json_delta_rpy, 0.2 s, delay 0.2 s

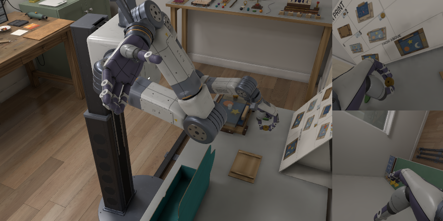R 302 -534 644, 66 -75 5, -62 -58 -53, 96, tips 15 -12 123, 21 106 124, 4 106 125, -13 107 122, -28 104 102. L 582 156 57, 1 0 -100, -97 -25 -1, 21, tips 15 -29 124, 24 -64 125, 6 -66 125, -10 -41 58, -22 -41 52. Base. Camera 524 -985 940, -27 76 -59, 95 31 -3

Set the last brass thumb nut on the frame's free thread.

{"left": {"position": {"x": -50.5, "y": 3.6, "z": 10.6}, "rotation": {"roll": -0.5, "pitch": 0.0, "yaw": 2.1}, "grip": 0.05, "thumb": {"thumb_x": 0.8, "thumb_y": -2.1, "thumb_z": 0.0}, "index": {"index_x": -0.3, "index_y": 1.3, "index_z": 0.5}, "middle": {"middle_x": -0.9, "middle_y": 1.3, "middle_z": -0.6}, "ring": {"ring_x": 0.2, "ring_y": -1.0, "ring_z": -2.1}}}
